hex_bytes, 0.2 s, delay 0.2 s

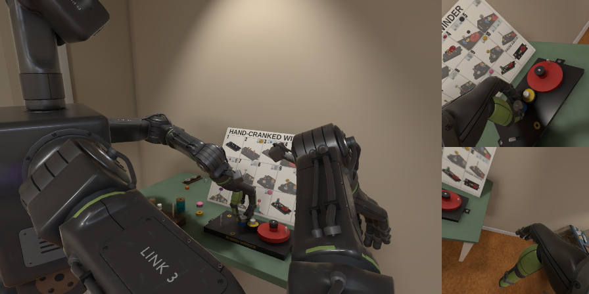R 214 297 440, -1 100 0, 84 1 54, 96, tips 15 -12 123, 21 106 124, 4 106 125, -13 107 122, -28 104 102. L 63 411 774, 0 100 -1, -83 -1 -55, 17, tips 16 -29 124, 24 -60 126, 6 -61 125, -10 -43 56, -22 -42 50. Base. Camera 1264, 0 24 97, 100 1 0

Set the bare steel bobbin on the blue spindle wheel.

800800800800800800000800800800800800800800800800800800800800800800800800800800800800AE57FC84380480378E8038007A8805805806813800800800800800800
